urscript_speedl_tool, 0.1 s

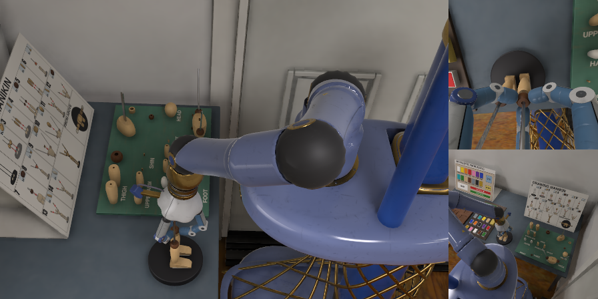R -58 1061 699, -11 99 -2, 59 8 80, 16, tips 0 -16 132, 15 8 132, -13 7 132. Base. Camera 1160, 3 75 66, 100 -5 0

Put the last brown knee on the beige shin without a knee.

speedl(in_tool([0.000, 0.000, 0.000, 0.00, 0.00, 0.00]), a=5)
rq_move(216)
set_thumb([0.000, -0.025, 0.000])
set_index([0.020, 0.012, 0.001])
set_middle([-0.028, 0.013, 0.000])
set_base([0.000, 0.000, 0.00])
